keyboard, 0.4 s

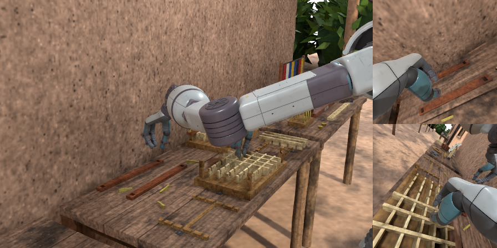R 247 653 1676, -2 100 -4, -66 -5 -75, 9, tips 21 37 153, 23 79 155, 9 54 92. L -118 581 1585, -1 100 0, 84 1 -55, 22, tips 21 -37 153, 30 -79 155, 6 -79 154. Base. Camera 754, 0 30 95, 100 0 0

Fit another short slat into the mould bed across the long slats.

R> d49 w74 i1 q1 x1
